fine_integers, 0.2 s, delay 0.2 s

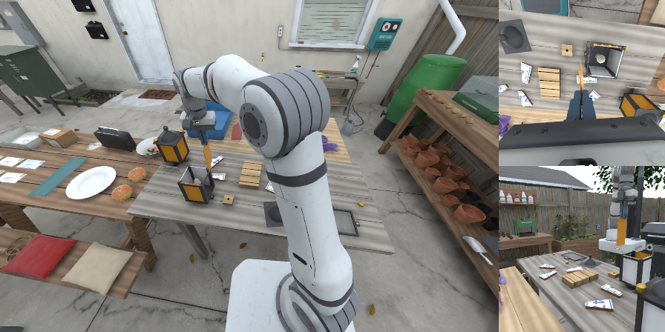R 510 366 360, 8 1 -100, -10 99 0, 2. Base. Camera 4 155 760, 69 5 -72, 7 -100 0
50957,36585,35964,-1560,30566,65,180,0,0,0

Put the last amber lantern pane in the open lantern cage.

47718,39194,33308,1148,30522,72,0,8,-4,0
